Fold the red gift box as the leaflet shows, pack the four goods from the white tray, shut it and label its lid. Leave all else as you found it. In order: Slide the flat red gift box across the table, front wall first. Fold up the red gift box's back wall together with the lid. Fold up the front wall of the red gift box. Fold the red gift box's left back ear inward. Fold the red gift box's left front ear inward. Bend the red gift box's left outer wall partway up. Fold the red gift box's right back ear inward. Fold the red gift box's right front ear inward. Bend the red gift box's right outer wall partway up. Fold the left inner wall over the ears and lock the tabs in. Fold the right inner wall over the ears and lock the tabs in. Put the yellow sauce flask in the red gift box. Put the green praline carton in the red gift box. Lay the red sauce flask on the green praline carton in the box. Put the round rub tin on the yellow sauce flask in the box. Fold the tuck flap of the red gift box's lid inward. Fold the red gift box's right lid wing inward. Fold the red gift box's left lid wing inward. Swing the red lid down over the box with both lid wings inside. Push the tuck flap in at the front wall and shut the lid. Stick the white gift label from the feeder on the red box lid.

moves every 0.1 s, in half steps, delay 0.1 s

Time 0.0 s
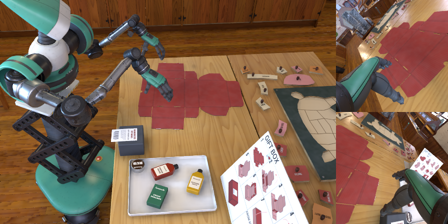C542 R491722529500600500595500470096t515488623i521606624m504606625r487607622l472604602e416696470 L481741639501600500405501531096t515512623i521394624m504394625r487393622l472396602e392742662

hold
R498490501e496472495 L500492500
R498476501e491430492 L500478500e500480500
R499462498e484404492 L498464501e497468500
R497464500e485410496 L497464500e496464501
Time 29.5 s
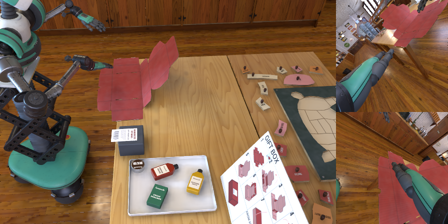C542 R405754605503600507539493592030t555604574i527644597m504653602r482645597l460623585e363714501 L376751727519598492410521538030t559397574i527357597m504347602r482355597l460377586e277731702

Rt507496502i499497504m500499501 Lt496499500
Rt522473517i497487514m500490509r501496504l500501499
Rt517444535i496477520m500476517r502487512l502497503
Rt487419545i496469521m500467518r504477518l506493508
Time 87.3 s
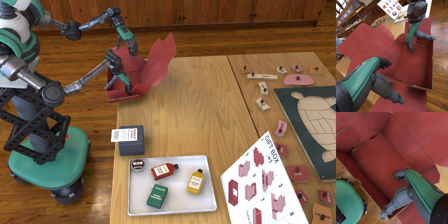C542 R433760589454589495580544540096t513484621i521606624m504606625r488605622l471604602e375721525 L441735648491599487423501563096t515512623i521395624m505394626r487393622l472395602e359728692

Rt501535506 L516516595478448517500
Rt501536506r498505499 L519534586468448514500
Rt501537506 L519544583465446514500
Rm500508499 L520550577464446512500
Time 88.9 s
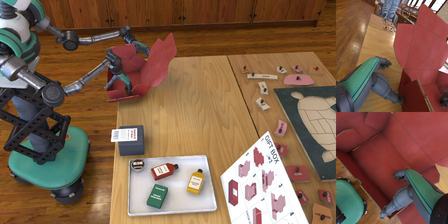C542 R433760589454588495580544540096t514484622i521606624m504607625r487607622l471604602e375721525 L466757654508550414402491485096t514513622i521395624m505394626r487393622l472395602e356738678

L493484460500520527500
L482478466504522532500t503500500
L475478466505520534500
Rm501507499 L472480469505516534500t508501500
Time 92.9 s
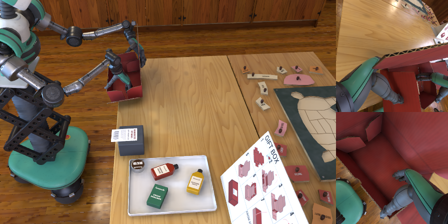C542 R434760589455589495581543540096t514484622i521606624m504607625r487606622l471604602e375721525 L453748641472546416413451502096t515511623i521394624m504394626r488393622l472395602e363731679

Rt502534506
Rr499509497
hold
L504504492
Rr499507498
Rt503535506
Rm499505499
hold
Rr499506498 Lr501514503
Rm499505500
Lr502513503
Rt503536506
Rr499506499
Rr499505499
Lr501513503
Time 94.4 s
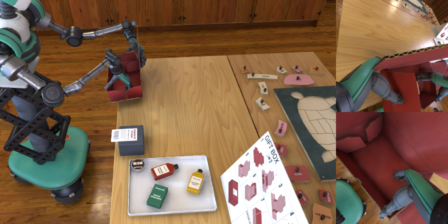C542 R434760589455589495581543540096t515484622i521606624m504607626r488608621l471604602e375721525 L453748641472546416413451502096t515511623i521394624m504394626r488393622l472395602e363731679

Rm500505499
Rt503537506
hold
Rr499504498 Lt503496501
hold
hold
Rt503538506r499504499
Rm499504499
R499532498501502502500 Lr500512503
Rr499503500
hold
hold
Rr498502500
Rm500503500
hold
Rm500502500
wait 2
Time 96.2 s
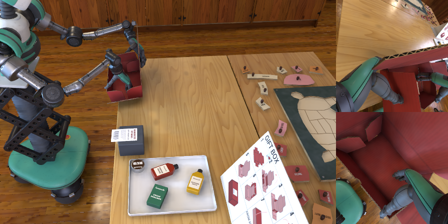C542 R434760589455589495581543540096t515484622i521606624m503607625r488608621l471604602e375721525 L454748641472546416413451502096t515511623i521394624m504394626r487394622l472395602e363731679

Rr497502499 Lt504496501
Rm500502500r497501499 Lr501512502
Rm501501500
hold
Rr498501500 Lr501511502
hold
Rt502530506i500497502m501499501r499498501
R507530500500502507500t500516504i500492502m500498501r500493501l501496503 L508508494
R517530502500502513500t500514504i500491502m500497501r500491501l501494503 L516512498r501510503
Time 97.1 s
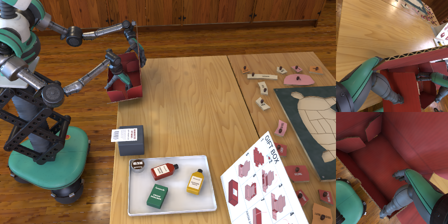C542 R434760589455589496581543540096t515484622i521606624m504607625r487607621l471604602e375722525 L454748641472546416413451502096t515511623i521394624m504394626r488394621l472395602e363731679

R524526505499502516500t500514504 L522514499
R524520505499500516500r500497500 L523514500
R524516505500502513500t500518506 L522514503r500505501
R525514506502502509500t500517506i500506499m500505500r500506500l499507497 L524512505r500503500
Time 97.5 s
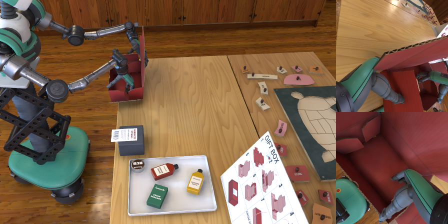C542 R438761590446584495576551540096t516479620i521593628m504597626r488597622l473595607e379719531 L457750641471545416413450503096t518511623i521394624m504394626r488399624l472395602e366729678

R523508508500500507500t500499500i500510497m500508499r500508499l499506497 L522508506t500496501r499494498
R522508506500500507500m500510498r500511499l499506497 L522508506r499491498
R515508504t500497499m499512498r499512498 L515506504
Rm499512499r499514498 L508504501
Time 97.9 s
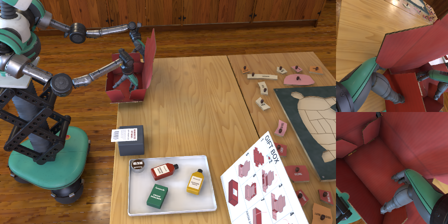C542 R443761592442581496574555539091t515491624i521598627m504597625r488595623l473599605e383715539 L461752642471545416413450503096t518511623i521394624m504394626r488395622l472395602e370723677

R502510499m499511499r499515497 Lt499497501
Rm500511499r499516497
Rm500511499r499515496 Lt499497500
R503502500500500500500r498516496 L503502500500500500500
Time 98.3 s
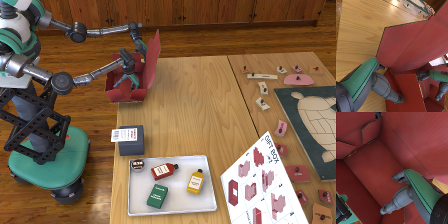C542 R443761592442582496574554539093t515491624i521598627m504601625r488599623l472601604e383715539 L462752643471546416413450502096t517510623i521394624m504394626r487394622l472395602e370723677

Rm500510499
Rr498512496
hold
Rm499504500r499507498
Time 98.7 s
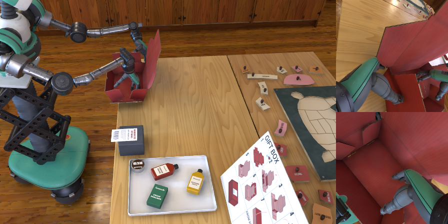C542 R444760592444582495575553539096t515491624i521598627m504607625r487608620l472601604e383715538 L462752643471545416413450503096t516509623i521394624m504394626r487394622l472395602e370723677

Rm499503500r499505498
Rm499502500r500504499
Rm499501500r500503499
Rr500502500
R498516497500500507500m499501500r500501500 L503496498
R496524495501500512500m499500500r500501500 L505486496501502502500
R494528495500498513500r500501500 L504486495
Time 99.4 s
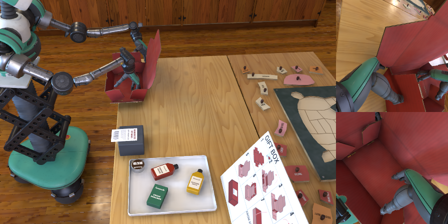C542 R444760592444582496575553539096t515491624i521598627m504606625r487607621l472601604e383715539 L462751643471546416413450503096t516509622i521394624m504394626r487394622l472395602e370723677

Rm499501500r500501500
Rm499501500r500501501 L505498496
hold
hold
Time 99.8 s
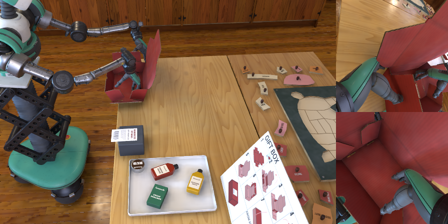C542 R445760593444582495574553540094t515491624i521598627m504603625r487604621l472601604e383714539 L462750643470545416414449503096t515508623i521394624m504394626r487394622l472395602e371722677

R487526492r500502501
hold
Rr500501501
Lt502499501
hold
Rm500503499
hold
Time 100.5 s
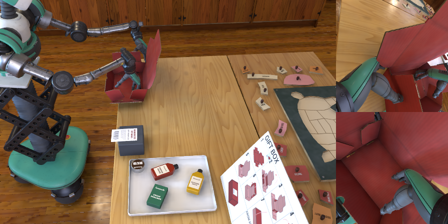C542 R445760592444583495575553540094t515491624i521598627m504603625r488604621l472601604e383714539 L462750643470545416414450503096t515508623i521394624m504394626r487394622l472395602e371722677

Rr499501500
Rm500502500 Lt502500500
Rr498501501
hold
hold
Lt503499500
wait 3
Rm501501501r498501501
hold
hold
Rr497501500
hold
Rm500502500
hold
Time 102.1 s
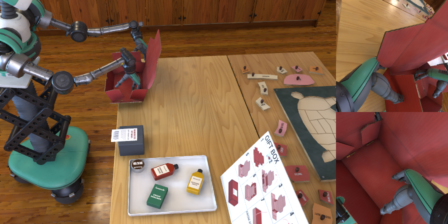C542 R445760592444583496575553541094t515491624i521598626m504603625r487604621l472601604e383714539 L462750643470545416414450503096t517508623i521394624m504394626r487394622l472395602e371722677

hold
hold
hold
Rm500502499r498500501
hold
hold
Rm500502500
hold
hold
hold
hold
hold
hold
hold
Rm500501501
hold
hold
hold
hold
hold
Rr499501501
hold
hold
hold
hold
Rm500501500
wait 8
Rm500501499
R481524492496502515500t500497499i500508498m500505499r498505500l500504498
R472520489493504518500
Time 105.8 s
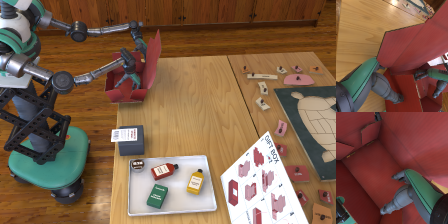C542 R445760592444583496575553540094t515491624i521598626m504603625r488603622l472601604e383714539 L462750643470545416414450503096t517508623i521394624m504394626r487394622l472395602e371722677

R459518485490504520500m500502500r498505500
R454516485487504522500
R459516485487504522500r498497502
R473518488r498494502
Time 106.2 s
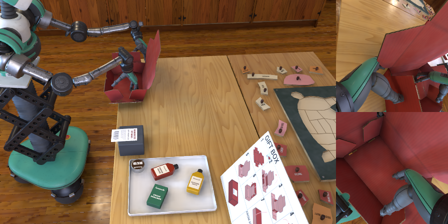C542 R439759591441580491574558535096t515488623i521604625m504607625r488613620l472605602e382716537 L462749642470545416414450504096t517508623i521394624m504394626r487394622l472395602e371722677

Rr498494502 Lt501499500
Rr498496502
Rr498499501
hold
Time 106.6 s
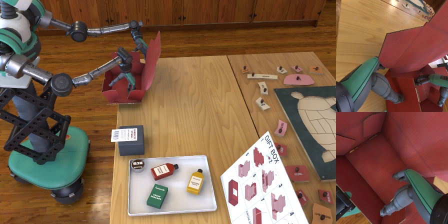C542 R438759590438578490572561533096t515488623i521604625m504605625r488605622l472605602e382716537 L462749642470546416414450504096t517508623i521394624m504394626r487394622l472395602e371722677

Rr498501500
Rm499502501 Lt500499501
Rr498502500
Lt500499500
Rr499503499
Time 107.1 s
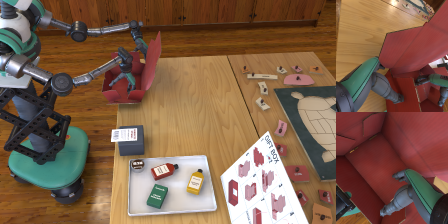C542 R438759590438578490572561533096t515488623i521604625m504605625r487605623l472605602e382715537 L462749642470546416414450503096t517508623i521394624m504394626r487394622l472395602e371722677

Rm500503500
Lt500499500
R491516494r499504499
hold
Rr499504498
Rm500503500r499505498 Lt499499501
hold
Rm500504501
Lt500499500
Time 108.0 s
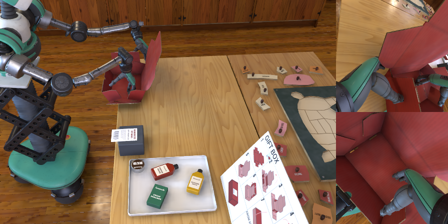C542 R438759590438578491572561533096t515488623i521604625m504606625r487606621l472605602e382716537 L462749642470546416414450503096t516508623i521394624m504394626r487394622l472395602e371722677

Rr499505499
Rr500505499
hold
hold
hold
Rm499504500
Rm499505500
hold
Lt499499500
Rr500505499
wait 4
R494520495r501505498 L515514504500498483500
R495522496 L528528511498496467500t500499500
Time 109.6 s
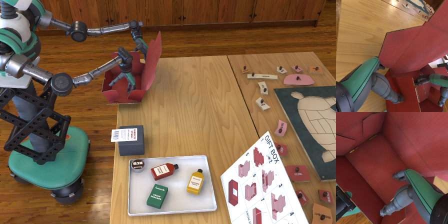C542 R438759590438578491572561533096t515488623i521604625m504606625r487607622l472605602e382715537 L463749642471546416413451503096t515508623i521394624m504394626r487394622l472395602e371722677

R495522496m498505500 L532534519497492460500
Rm498506500 L528532524497488460500
Rr500507498 L518530534499484461500
Rm498508499r500508498 L509524543499482466500
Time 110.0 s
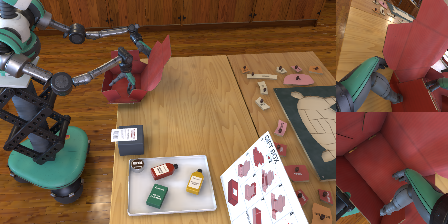C542 R438759590438578491572561533096t515488623i521604625m505604626r488605622l472605602e382715538 L468755646487550414403474500096t515508623i521394624m504394626r487394622l472395602e367727677

L501516549502486479500t501500501
Rm498509499r500508497 L494504549506494491500
Rm498509499 L491500549506498495500t500501501
Rr500508497 L492502546506498498500t500503500
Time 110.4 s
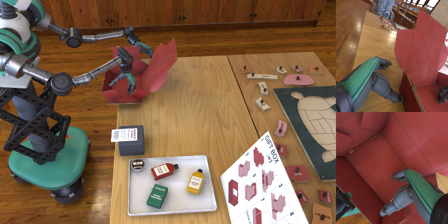C542 R438759590438578490572561533096t515488623i521604625m504605626r488606622l472605602e382715538 L469758656503552415401491491096t516508623i521394624m504394626r487394622l472395602e361733679

Rm498510499 L496502528t499504500
hold
hold
Rm498511498
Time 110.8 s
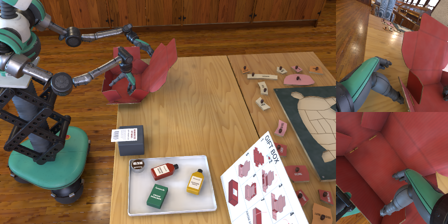C542 R438759590438578491572561533096t515488623i521604625m504605626r488607621l472605602e382715538 L468758662505554416401493489096t515512623i521394624m504394626r487394622l472395602e359733682

Rr499507499
hold
Rm498511498
Rm498511498r498506498
Rr498506498
hold
Rm499511497
hold
Rm500512497
hold
Rm500511498r498505499
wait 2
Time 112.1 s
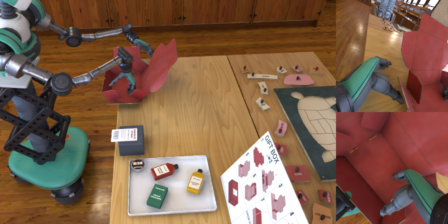C542 R438759591438578490572561533096t515488623i521604625m504607625r488607622l472605602e382715537 L468758662505554416401493490096t515512623i521394624m504394626r487394622l472395602e359733682

Rr497505499
hold
hold
hold
Rm500511498
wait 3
R488506494499504508500r497504498
R480492493499506506500
R464492489504504502500m500508499r498501499
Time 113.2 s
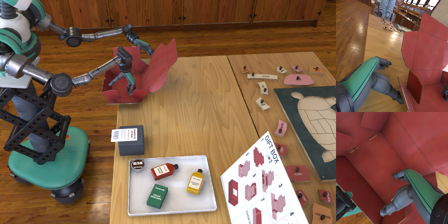C542 R437759590438578491572561532096t515488623i521604625m504611624r486611620l472605602e382716537 L468758662505554416401493490096t515512623i521394624m504394626r487394622l472395602e359733682

R449498488505502496500m500503500r501497501
R440502487505500494500m500498501r502496502
R443502487506500491500m500495501
R458510491510500483500m500492501
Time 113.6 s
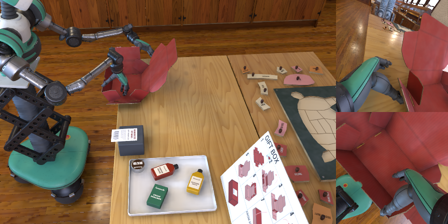C542 R427758588442581494576556533096t515488623i521604625m504615624r487608621l472605602e376721527 L468758662505554416401493490096t515512623i521394624m504394626r487394622l472395602e359733682

R472518493512500473500m500493501
R480524493513500468500
R482524493514500469500m500498500
R498518497510500480500 L503500500
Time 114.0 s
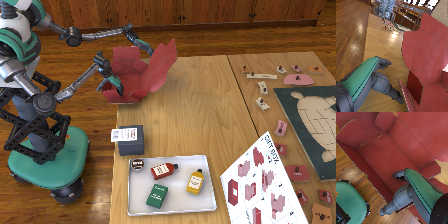C542 R422762587460592502585537537096t515488623i521604625m504607625r487607622l472605602e366727516 L468758662505554416401492490096t515512623i521394624m504394626r487394622l472395602e359733682

R513516500m500499500 L507500502
R526514501 L514502502
R531514502498500504500 L520504503
R537514503498500507500r500502499 L522502503
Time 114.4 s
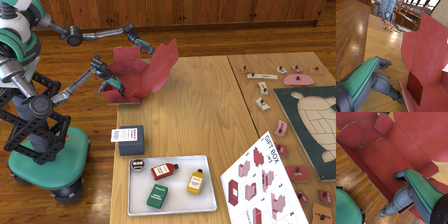C542 R425764587467594505588529538096t515486622i521604625m505603625r488605622l472605602e363728513 L470758662505554416401493490096t515512623i521394624m504394626r487394622l472395602e361732682

R538516501t500502501m499505501r500504499 L522502503
R540516503499500508500t500503501m499506500 L522502503502500499500
R537518503497500510500t500505502r499505499 L520502503
R526518501t499507502m498510499r498505498 L514504502
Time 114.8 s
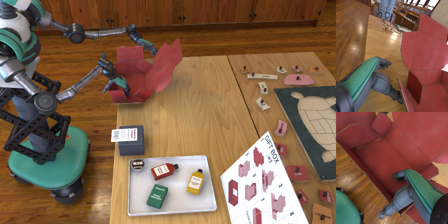C542 R432763588465593505587531538096t516483621i521604625m505601626r489604622l472605602e367727518 L473758663505554416401493490096t515512623i521394624m504394626r487394622l472395602e366727681

Rt499507502m498511499
Rt499507502m498512499r498507498
Rm498513499
Rm498514498
